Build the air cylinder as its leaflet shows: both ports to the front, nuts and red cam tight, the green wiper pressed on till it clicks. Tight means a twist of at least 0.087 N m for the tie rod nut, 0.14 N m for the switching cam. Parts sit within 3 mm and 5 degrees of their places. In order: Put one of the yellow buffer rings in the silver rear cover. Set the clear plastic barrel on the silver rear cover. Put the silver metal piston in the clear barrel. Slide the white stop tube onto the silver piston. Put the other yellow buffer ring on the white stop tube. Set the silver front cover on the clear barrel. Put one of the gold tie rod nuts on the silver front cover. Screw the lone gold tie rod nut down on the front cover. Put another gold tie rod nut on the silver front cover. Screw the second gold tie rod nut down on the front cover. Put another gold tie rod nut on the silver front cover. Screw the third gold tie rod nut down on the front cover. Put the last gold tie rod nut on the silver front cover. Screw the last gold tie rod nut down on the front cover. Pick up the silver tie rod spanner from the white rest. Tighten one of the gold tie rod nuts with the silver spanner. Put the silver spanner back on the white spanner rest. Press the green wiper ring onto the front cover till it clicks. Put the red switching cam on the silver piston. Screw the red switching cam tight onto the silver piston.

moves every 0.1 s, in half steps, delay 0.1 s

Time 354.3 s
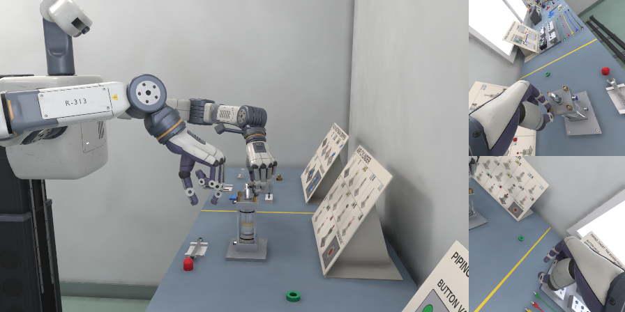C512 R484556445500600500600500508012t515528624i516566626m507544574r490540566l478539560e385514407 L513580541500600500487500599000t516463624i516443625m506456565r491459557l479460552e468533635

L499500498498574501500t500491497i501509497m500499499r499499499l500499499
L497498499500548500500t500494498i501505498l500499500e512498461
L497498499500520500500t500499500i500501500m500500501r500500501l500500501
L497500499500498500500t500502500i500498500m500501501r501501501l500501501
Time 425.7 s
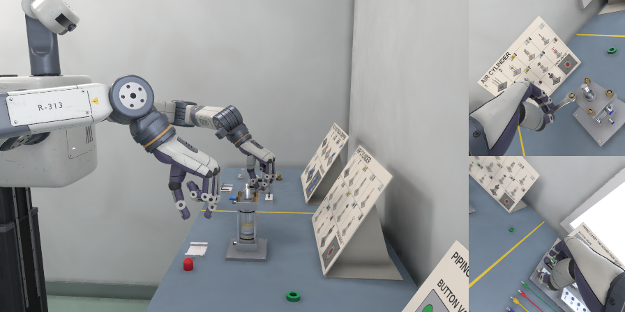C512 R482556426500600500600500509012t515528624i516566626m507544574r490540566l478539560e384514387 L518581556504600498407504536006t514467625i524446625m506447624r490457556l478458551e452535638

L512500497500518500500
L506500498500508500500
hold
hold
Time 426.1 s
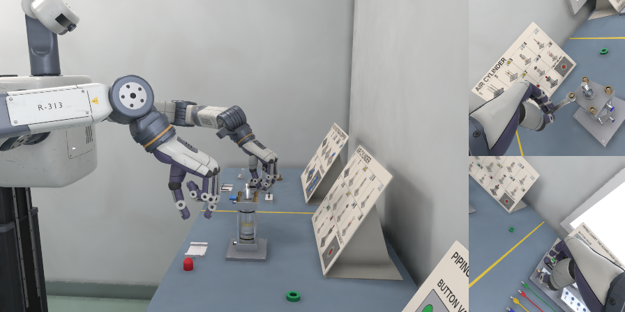C512 R482556426500600500600500509012t515528624i516566626m507544574r490540566l478539560e384514387 L520581555504600498411505545006t514467625i523446625m506446625r490457556l478458551e452535638

L506500498500512500500
L511500495500522500500
L511500495
L508500497500508500500
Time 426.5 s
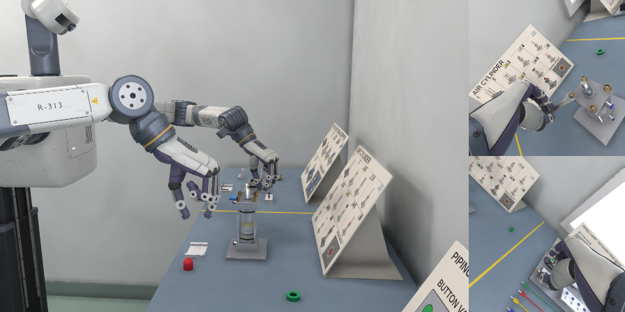C512 R482556426500600500600500509012t515528624i516566626m507544574r490540566l478539560e384514387 L521581555504600497415504552006t515467625i523445625m506447624r490457556l478458551e452535638

hold
hold
L507500496499512498500
L512500492499522498500
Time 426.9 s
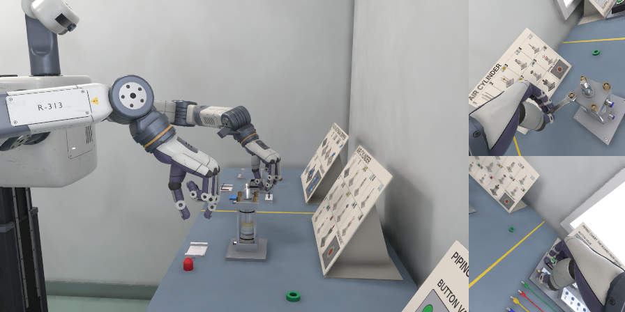C512 R482556426500600500600500509012t515528624i516566626m507544574r490540566l478539560e384514387 L521581555503600497416504554006t515467625i523445625m506447625r490457556l478458551e452535638

L512500492500520500500
hold
Lt500483495m500507497
hold
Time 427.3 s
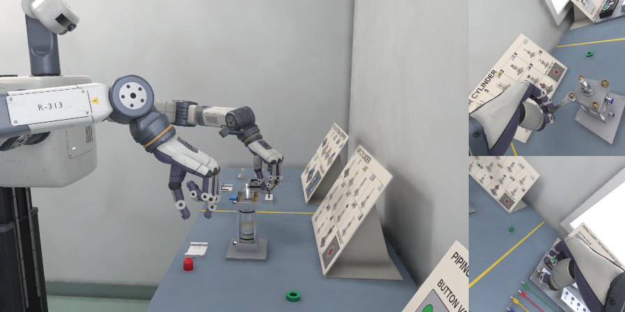C512 R482556426500600500600500509012t515528624i516566626m507544574r490540566l478539560e384514387 L523581554503600497422504562006t514467625i523445625m506446625r490457556l478458551e453535637

hold
L507500496500512500500
L511500491500522500500e507494493
L512500492499520498500
hold
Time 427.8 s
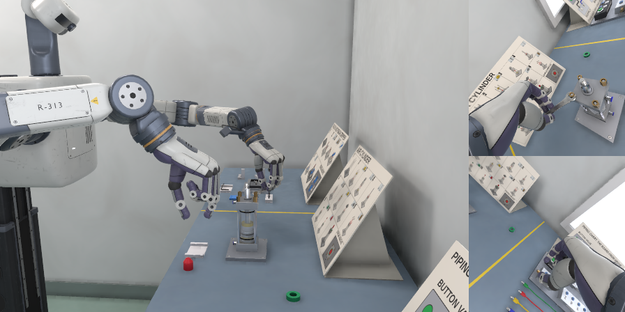C512 R482556426500600500600500509012t515528624i516566626m507544574r490540566l478539560e384514387 L524581553503600497428504569006t514467625i523445625m507447625r490457556l478458551e454534636

L502500499
hold
hold
L506500494501512502500
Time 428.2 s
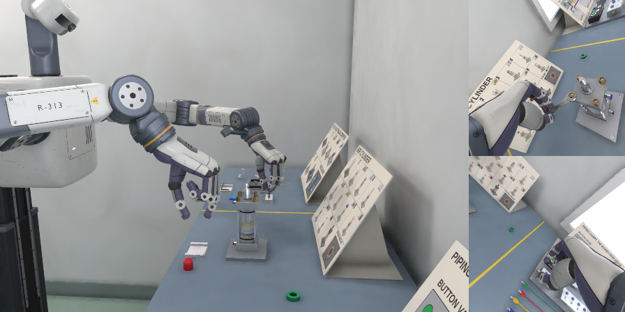C512 R482556426500600500600500509012t515528624i516566626m507544574r490540566l478539560e384514387 L524581553504600496429505570006t514467625i523445625m507446625r490457556l478458551e454534636

L511500491500520500500
L511498491500520500500
L506500494
Lt499483494i500504498
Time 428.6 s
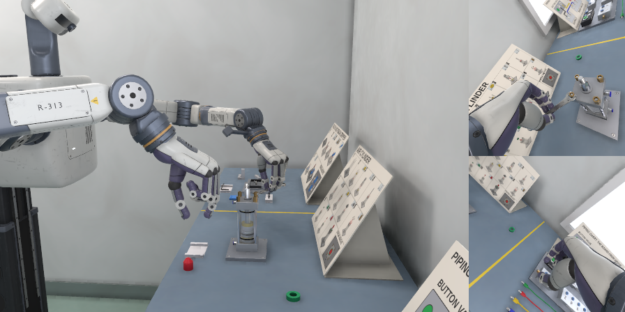C512 R482556426500600500600500509012t515528624i516566626m507544574r490540566l478539560e384514387 L525581552503600496436505577006t515467625i523445625m507447625r490457556l478458551e455535635

hold
hold
L504500495500506500500
L506500491500512500500
L506500491500512500500
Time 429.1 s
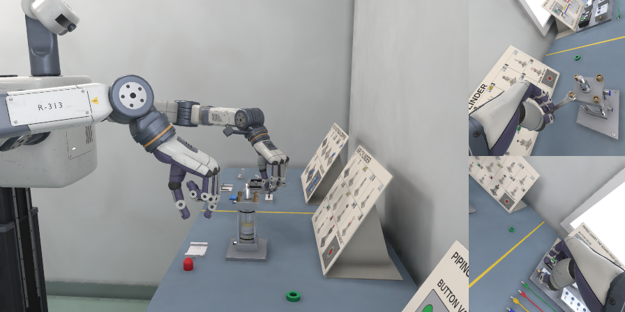C512 R482556426500600500600500509012t515528624i516566626m507544574r490540566l478539560e384514387 L525581552503600496437505578006t515467625i524445625m507447625r490457556l478458551e455535634

L504500495
hold
hold
L504498495500506500500
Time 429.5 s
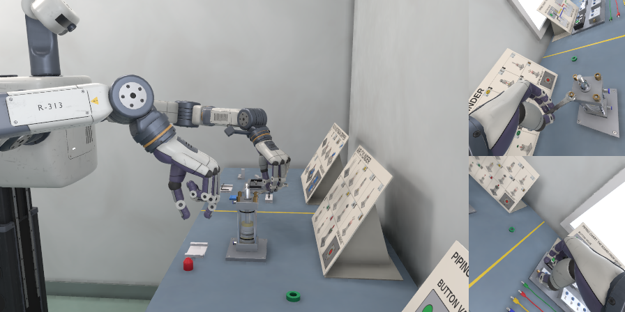C512 R482556426500600500600500509012t515528624i516566626m507544574r490540566l478539560e384514387 L526581551502600496442505581006t515467625i524445625m507447625r490457556l478458551e456535633

L506500491500512500500
L506500491498512501500
hold
hold
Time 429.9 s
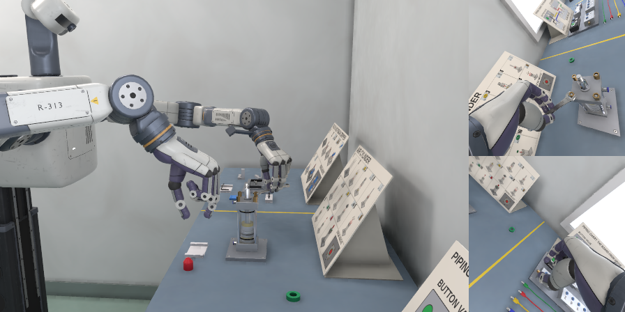C512 R482556426500600500600500509012t515528624i516566626m507544574r490540566l478539560e384514387 L526581550502600496446505584006t515467625i524445625m507447625r490457556l478458551e457536632

hold
L503500493500506500500
L506500491500512500500
L504500492500512500500
L503500493
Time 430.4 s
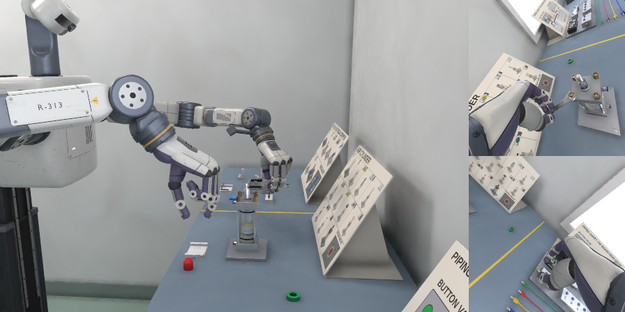C512 R482555426500600500600500509012t515528624i516566626m507544574r490540566l478539560e384514387 L526581550502600496449505586006t515467625i524445625m507447625r490457556l478458551e457536631

hold
hold
L503500493499508498500
L505500489499512498500
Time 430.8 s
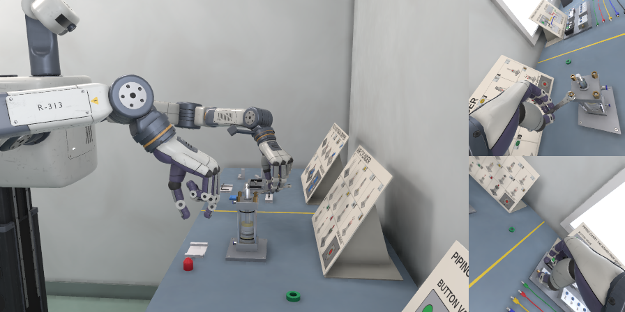C512 R482556426500600500600500509012t515528624i516566626m507544574r490540566l478539560e384514387 L527581550502600496452505588006t515467625i524445625m507447625r490457556l478458551e457536630

L505500489500512500500t499482494i499503499m499507496
hold
hold
hold
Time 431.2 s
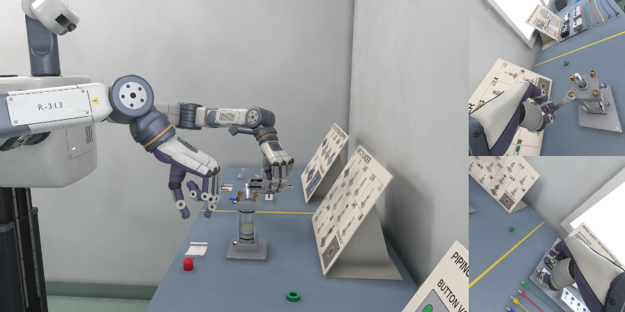C512 R482556426500600500600500509012t515528624i516566626m507544574r490540566l478539560e384514387 L527581549502600496457505590006t515467625i524445625m506447625r490457556l478458551e458537629

L501500497500496500500
L498500501500490500500
L497500502500488500500
L498500504500488500500e493490512
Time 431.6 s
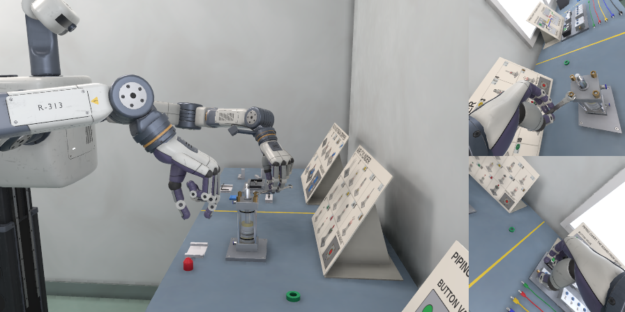C512 R482556426500600500600500509012t515528624i516566626m507544574r490540566l478539560e384514387 L527581549502600496453505588006t514467625i524445625m506446625r490457556l478458551e458536630

L498500504500490500500
L498500504500492500500
L497500502500494500500
L498500501
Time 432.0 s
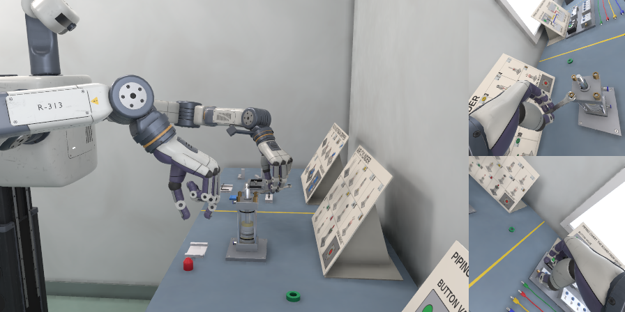C512 R482556426500600500600500509012t515528624i516566626m507544574r490540566l478539560e384514387 L526581550502600496448505585006t514466625i524444625m506445625r490457556l478458551e457535632

hold
hold
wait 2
L501500502t501483495i499505499m499509496
hold
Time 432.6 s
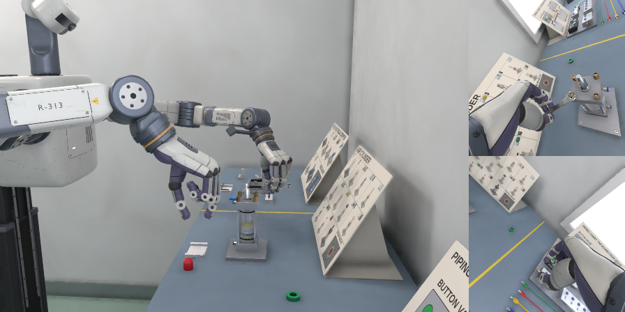C512 R482556426500600500600500509012t515528624i516566626m507544574r490540566l478539560e384514387 L526581550502600496448505585006t514466625i524444625m506445625r490457556l478458551e457535632

L502500503500498500500
L503500505
L506500508
L507500510
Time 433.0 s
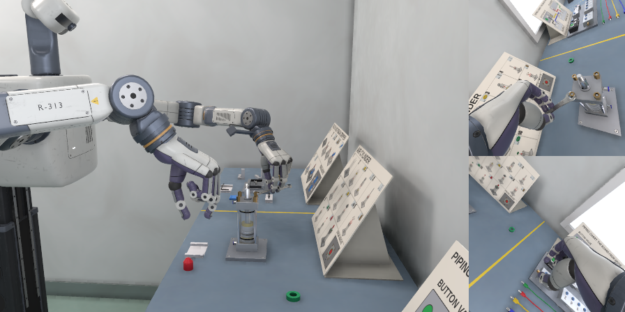C512 R482556426500600500600500509012t515528624i516566626m507544574r490540566l478539560e384514387 L527581551502600496447505585006t514465625i524444626m506445626r490457556l478458551e457535632

L508500509
L508500509
L508500509
L507500510
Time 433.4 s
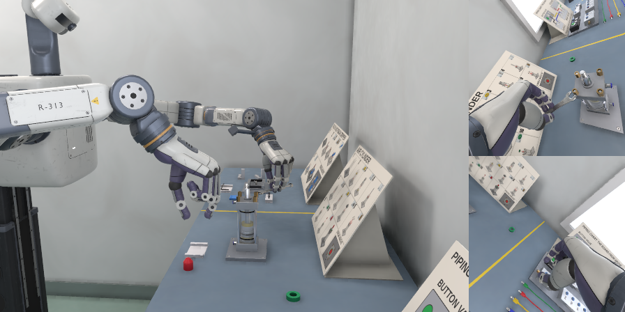C512 R482556426500600500600500509012t515528624i516566626m507544574r490540566l478539560e384514387 L528581552502600496447505585006t514465625i524444626m506445626r490457556l478458551e457535632

L504500507
hold
hold
hold
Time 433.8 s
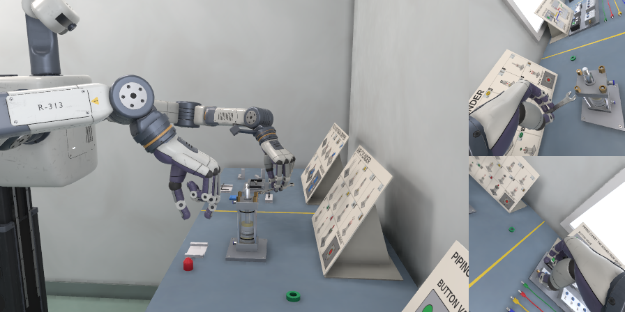C512 R482556426500600500600500509012t515528624i516566626m507544574r490540566l478539560e384514387 L529581554502600496447505585006t514465625i524444626m506445626r490457556l478458551e456535632

L497488499500496500500
L496472501500494500500
L489446502500486500500
L482430502500480500500
L473434503500472500500
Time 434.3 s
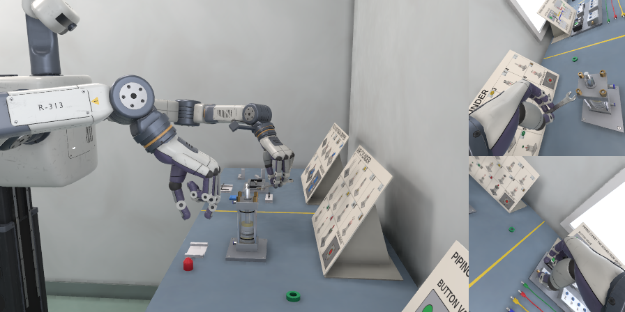C512 R482556426500600500600500509012t515528624i516566626m507544574r490540566l478539560e384514387 L528575554503600496442505581006t514465625i524444626m506445626r490457556l478458551e456532634

L468448507500466500500
L462472508501462502500e482474527
L461488509501458502500e482480524
L459498508501456502500t502484495i499506498m500510495e484486520
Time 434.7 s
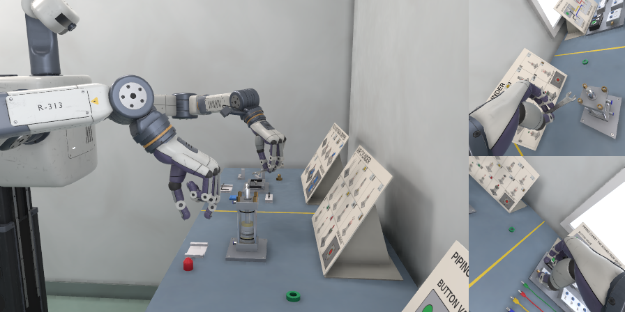C512 R482556426500600500600500509012t515528624i516566626m507544574r490540566l478539560e384514387 L522566555503600497425504566006t514465625i524444626m506445626r490457556l478458551e452527639

L460500505500456500500
L460500505500456500500
L460500505500456500500
L458500506500454500500
